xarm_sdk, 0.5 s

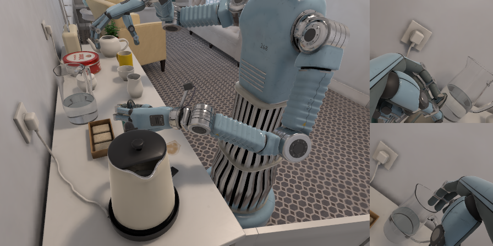R 571 -181 663, 0 0 -100, 100 0 0, 108, tips 16 23 126, 25 155 127, 7 155 127, -11 156 122, -28 156 103. L 575 12 510, 0 -96 -29, -100 0 0, 22, tips 16 -71 128, 25 -111 127, 6 -108 128, -10 -65 57, -22 -63 51. Camera 657 616 902, -33 -73 -60, -92 38 4
right.set_servo_cartesian([570.6, -181.0, 662.7, -179.9, 0.0, 90.0])
right.set_gripper_position(850)
right.move_thumb(16.1, 22.8, 126.3)
right.move_index(24.9, 155.3, 127.3)
right.move_middle(6.5, 155.1, 127.3)
right.move_ring(-11.4, 155.8, 122.5)
right.move_little(-28.0, 155.9, 103.0)
left.set_servo_cartesian([574.9, 11.6, 510.2, 179.8, -72.9, -90.0])
left.set_gripper_position(169)
left.move_thumb(15.9, -71.5, 127.9)
left.move_index(25.4, -110.5, 127.3)
left.move_middle(6.2, -108.4, 128.1)
left.move_ring(-9.7, -64.7, 57.5)
left.move_little(-22.1, -62.6, 50.7)

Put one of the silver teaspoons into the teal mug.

right.set_servo_cartesian([570.5, -181.3, 662.7, -180.0, 0.0, 90.0])
left.set_servo_cartesian([575.2, 12.0, 507.0, 179.5, -72.8, -89.6])
left.set_gripper_position(269)
left.move_thumb(16.2, -62.4, 127.1)
left.move_index(25.6, -119.9, 127.4)
left.move_middle(6.3, -118.6, 127.8)
left.move_ring(-9.8, -64.3, 60.3)
left.move_little(-21.3, -62.1, 53.1)
